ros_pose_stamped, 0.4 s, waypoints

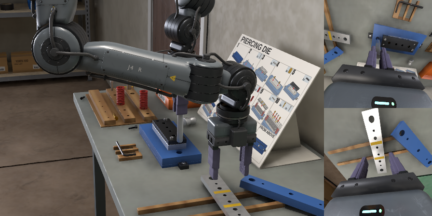R 373 -344 95, 0 0 -100, 100 -4 0, 61. L 343 -99 154, 0 0 -100, -1 100 0, 15. Base. Camera -58 -1219 605, 28 89 -35, 96 -29 1
right_pose: {position: {x: 0.3735, y: -0.3444, z: 0.0947}, orientation: {x: 0.720, y: 0.694, z: 0.002, w: 0.001}}
right_gripper: {position: 0.0610}
left_pose: {position: {x: 0.3429, y: -0.0987, z: 0.1540}, orientation: {x: 0.003, y: -1.000, z: 0.000, w: 0.000}}
left_gripper: {position: 0.0150}
base: {forward: 0.0000, left: 0.0000, turn_left: 0.000}

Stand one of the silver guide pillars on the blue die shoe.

right_pose: {position: {x: 0.3737, y: -0.3442, z: 0.0947}, orientation: {x: 0.720, y: 0.694, z: 0.003, w: 0.001}}
left_pose: {position: {x: 0.3433, y: -0.0978, z: 0.1323}, orientation: {x: 0.003, y: -1.000, z: 0.001, w: -0.005}}
left_gripper: {position: 0.0002}
base: {forward: 0.0000, left: -0.0001, turn_left: 0.000}
